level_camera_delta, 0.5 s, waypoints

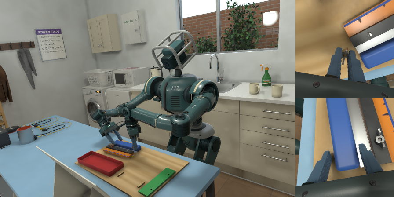R -257 558 1188, 53 77 -35, -56 0 -83, 54. L -133 525 1030, 0 100 -1, -23 1 97, 13. Base. Camera 599, -3 25 97, 99 11 0

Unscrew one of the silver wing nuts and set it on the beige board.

R496463491509508507496 L531542481500502499494 B500500500
